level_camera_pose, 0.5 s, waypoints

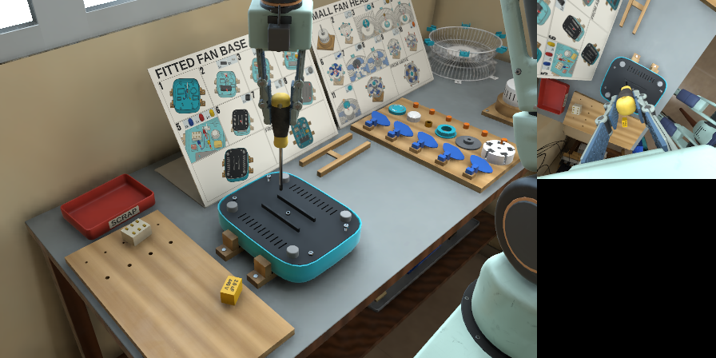R 16 433 784, 0 100 1, 100 0 -10, 31. Base. Camera 1469, -1 59 81, 100 1 0
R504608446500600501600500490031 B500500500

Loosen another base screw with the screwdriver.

R507610436500600501568500427022
